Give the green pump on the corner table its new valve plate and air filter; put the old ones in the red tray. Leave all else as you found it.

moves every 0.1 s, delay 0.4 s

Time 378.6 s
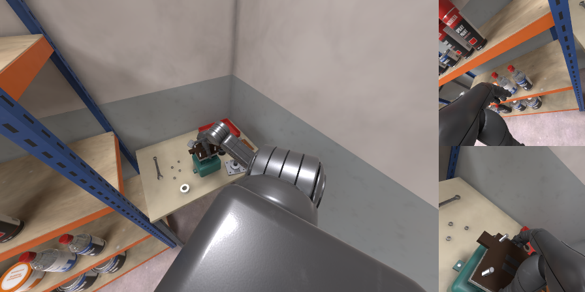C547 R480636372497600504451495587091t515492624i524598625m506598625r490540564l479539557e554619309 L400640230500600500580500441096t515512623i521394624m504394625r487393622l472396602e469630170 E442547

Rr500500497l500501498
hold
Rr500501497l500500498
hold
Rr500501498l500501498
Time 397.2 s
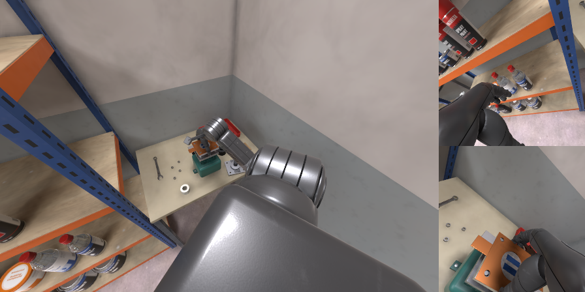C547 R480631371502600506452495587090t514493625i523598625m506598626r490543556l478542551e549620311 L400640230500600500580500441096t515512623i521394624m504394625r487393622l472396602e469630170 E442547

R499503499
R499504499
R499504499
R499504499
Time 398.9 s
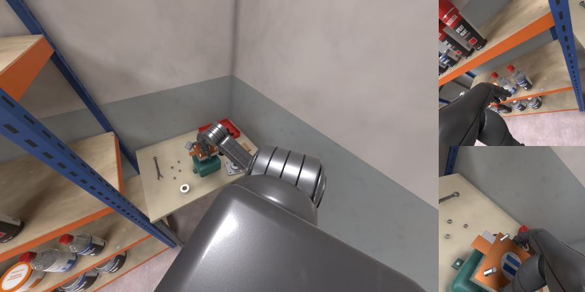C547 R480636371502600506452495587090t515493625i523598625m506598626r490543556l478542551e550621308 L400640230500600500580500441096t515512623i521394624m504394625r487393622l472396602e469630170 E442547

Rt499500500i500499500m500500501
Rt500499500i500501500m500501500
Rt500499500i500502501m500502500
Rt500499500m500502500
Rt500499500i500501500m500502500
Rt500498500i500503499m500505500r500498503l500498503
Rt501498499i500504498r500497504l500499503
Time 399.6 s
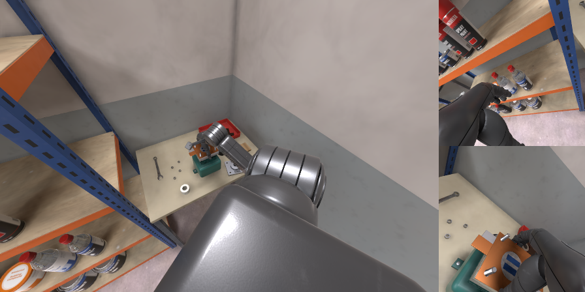C547 R480636371502600506452495588096t515490624i523602625m506600626r490543556l478542551e550621307 L400640230500600500580500441096t515512623i521394624m504394625r487393622l472396602e469630170 E442547

Ri500505498r500498507l501498506
Rt500499500i500503499l501499503
Rm500501499r500500504
R499499500i501502499l500500502
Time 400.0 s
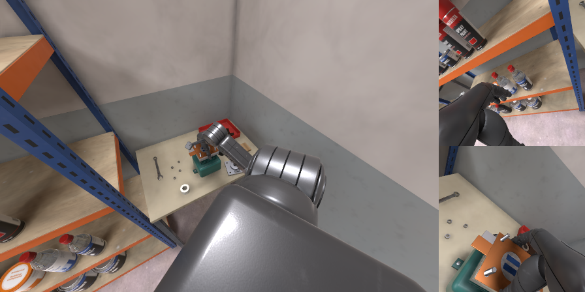C547 R480636371502600506452495588096t515489623i523604625m506605626r490541559l478541553e550621307 L400640230500600500580500441096t515512623i521394624m504394625r487393622l472396602e469630170 E442547

Rr500500502
Rr500500502
R499494500l501500502
R499486500
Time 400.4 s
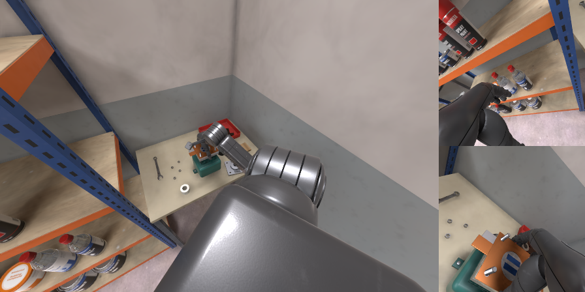C547 R480636371502600506452495588096t515488623i524606624m506606625r490540564l478540557e550621307 L400640230500600500580500441096t515512623i521394624m504394625r487393622l472396602e469630170 E442547

R499480500i500499500
R498479500l500499501
R498484500
R499491500
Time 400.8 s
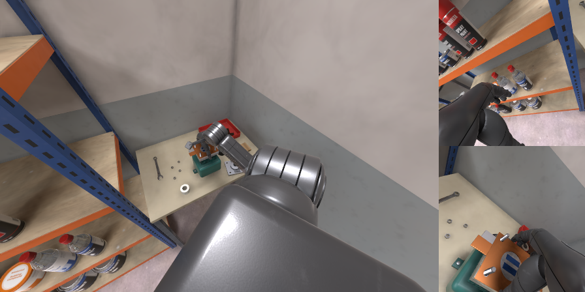C547 R480634371502600506452495588096t515488623i524606624m506606625r490540566l479540559e550621308 L400640230500600500580500441096t515512623i521394624m504394625r487393622l472396602e469630170 E442547

hold
hold
hold
hold
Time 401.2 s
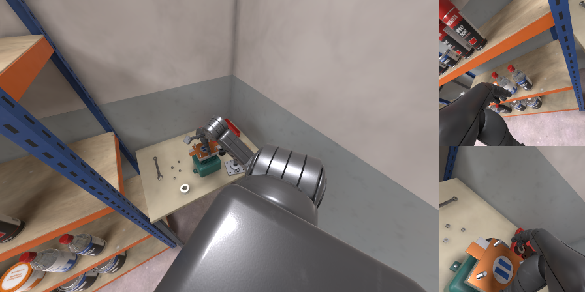C547 R480628371502600506452495588096t515488623i524605624m506606625r490540566l478539560e549620312 L400640230500600500580500441096t515512623i521394624m504394625r487393622l472396602e469630170 E442547

hold
R498500499
hold
hold
R499500500
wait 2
R503490500
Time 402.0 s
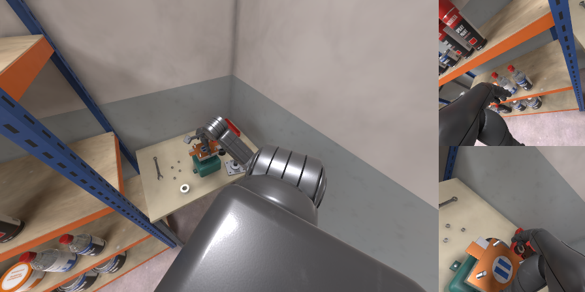C547 R480628371502600506452495588096t515488623i524605624m506606625r490540566l478539560e549620312 L400640230500600500580500441096t515512623i521394624m504394625r487393622l472396602e469630170 E442547

R508481499t500502501i500493502m500496501
R515481499499495500500t500508501i500486501m500491500
R519489499499488500500t500511501i500485501m500488500
R519495499499483500500t500512501i500495500m500489500
R516496499499480500500t500505500i500497500m500495500
R515497499499479499500t500505500m500495500
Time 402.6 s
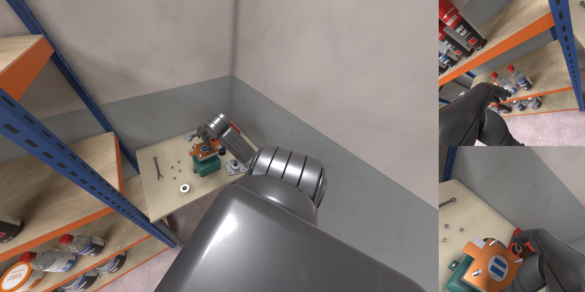C547 R483624371502600506450496587095t515491624i524599625m506602626r490540566l478539560e550619313 L400640230500600500580500441096t515512623i521394624m504394625r487393622l472396602e469630170 E442547

R515498499499479499500m500499500
R516499499499479499500t500513501i499493501m500494500r500500498l501501498
R517499499499479500500t500503500i500498500m500499500r501500500l501500500
R519498499499479500500t500499500i500501500m500499500r500500501
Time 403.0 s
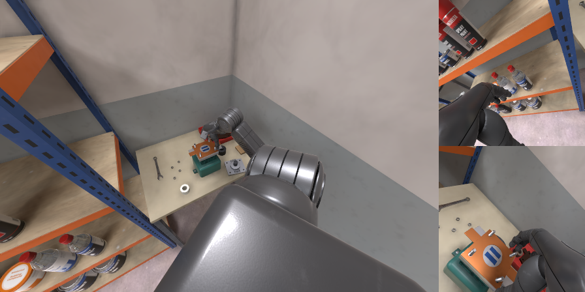C547 R490622371500600505430497572075t515501624i524590625m506592625r490540566l478539560e560615312 L400640230500600500580500441096t515512623i521394624m504394625r487393622l472396602e469630170 E442547

R521499499499478500500r500500501l500500501
R521500499499478499500
R520500499499479499500
R519501499499479499500
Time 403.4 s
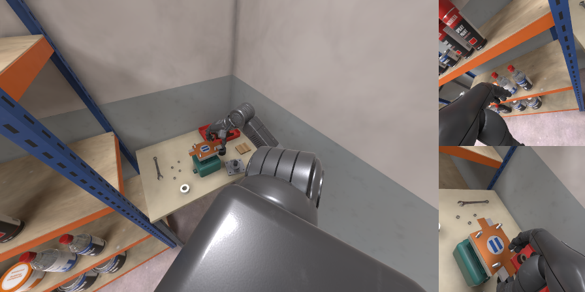C547 R498622370499600504411498546068t515506625i524588625m506589625r490540566l479539560e567610311 L400640230500600500580500441096t515512623i521394624m504394625r487393622l472396602e469630170 E442547

R518502499498479499500
R516503499499478499500
R515504499499479500500
R514506499499479500500
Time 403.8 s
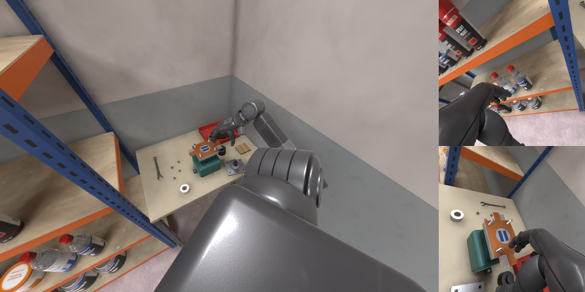C547 R506622370499600502402499519070t515504625i524589625m506589625r490540566l479539560e572606312 L400640230500600500580500441096t515512623i521394624m504394625r487393622l472396602e469630170 E442547

R514508499499480499500
R516516499499483499500
R519526499499488499500
R517541498499493499500
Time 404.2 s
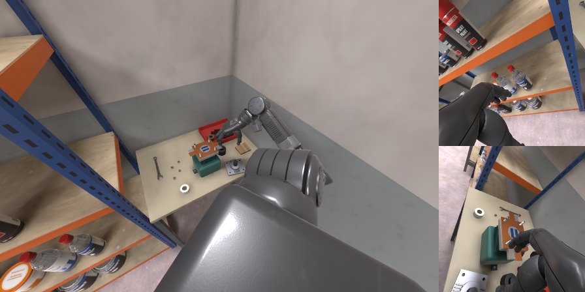C547 R512624370499600501400499494070t515504625i524589625m506589625r490540566l479539560e574603314 L400640230500600500580500441096t515512623i521394624m504394625r487393622l472396602e469630170 E442547

R510551498
R503556499
R500554500
R499544500
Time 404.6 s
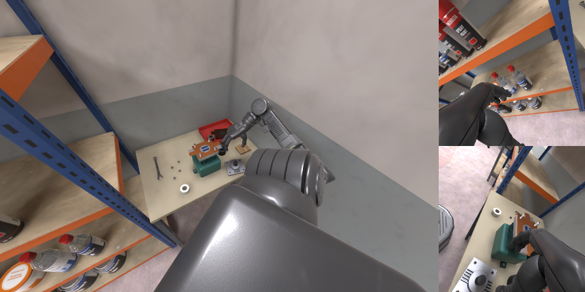C547 R519634369500600499403500476070t515504625i524589625m506589625r490540566l479539560e575602313 L400640230500600500580500441096t515512623i521394624m504394625r487393622l472396602e469630170 E442547

R499530500
R499515499
hold
hold
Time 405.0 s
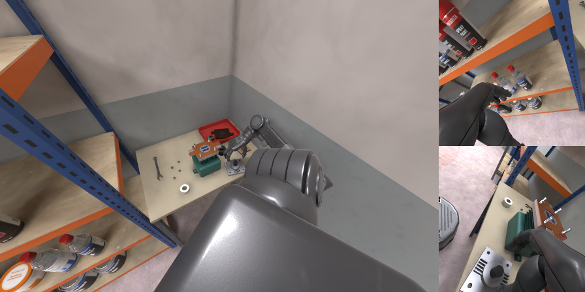C547 R520654369500600499403500476070t515504625i524589625m506589625r490540566l479539560e573607309 L400640230500600500580500441096t515512623i521394624m504394625r487393622l472396602e469630170 E442547

hold
hold
hold
R499507501
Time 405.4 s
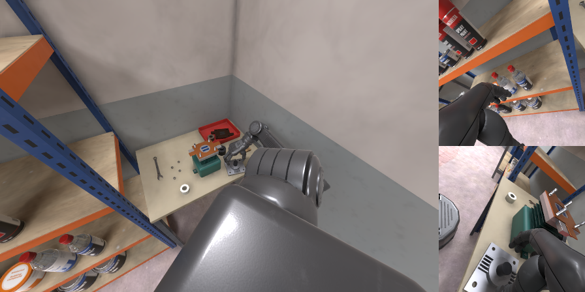C547 R520658369500600499403500476070t515504625i524589625m506589625r490540566l479539560e572608309 L400640230500600500580500441096t515512623i521394624m504394625r487393622l472396602e469630170 E442547

R499514502501500500500
R499518501
R499516501
R499514500
R499513500
R499508499
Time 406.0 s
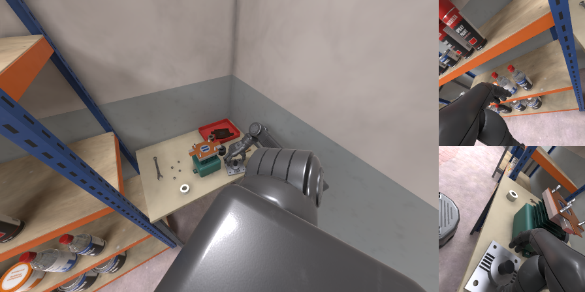C547 R520664370500600500403500476070t515504625i524589625m506589625r490540566l479539560e571609309 L400640230500600500580500441096t515512623i521394624m504394625r487393622l472396602e469630170 E442547

hold
hold
Rt500501500i500497500m500497500
Rt500504500i500495500m500495500
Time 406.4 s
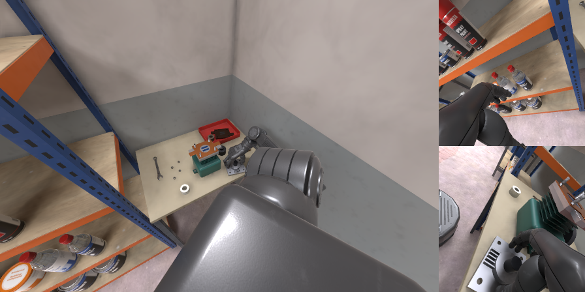C547 R520668370500600500403500476070t515504625i524589625m506589625r490540566l479539560e569610308 L400640230500600500580500441096t515512623i521394624m504394625r487393622l472396602e469630170 E442547

hold
Rt500504500i500495500m500495500
Rt500503500i500495500m500495500
Rt500503500i500495500m500495500
Rt500503500i500495500m500495500
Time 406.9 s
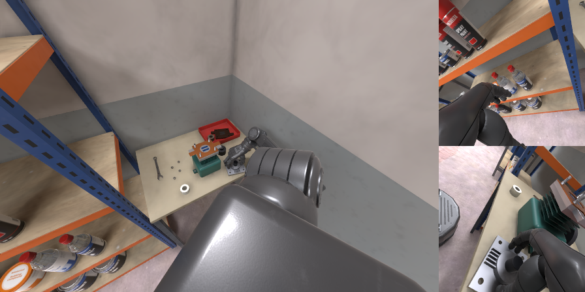C547 R520668370500600500403500476063t515507625i524585625m506585625r490540566l479539560e569610308 L400640230500600500580500441096t515512623i521394624m504394625r487393622l472396602e469630170 E442547

Rt500504500i500495500m500495500
Rt500499500i500495500m500495500
Rt500501500i500499500m500499500
Rt500511499i499495499m500495499r500500498l500500498
